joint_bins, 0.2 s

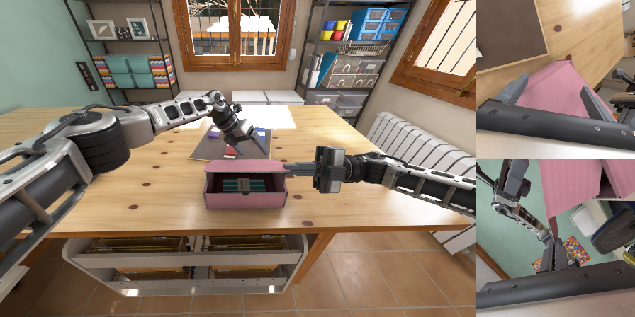R joints 65 62 -84 96 -3 57 9, 430 -126 179, -1 100 0, -44 0 -90, 2. L joints 89 5 -96 42 -54 65 -7, 588 -52 118, 0 -60 -80, -58 -65 49, 98. Torso joints 484. Base. Head 0 38. Camera 126 0 450, 79 0 -62, 0 -100 0

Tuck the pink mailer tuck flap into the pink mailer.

116 127 138 127 123 129 85 0 125 133 125 144 124 118 137 234 128 128 128 128 128 128
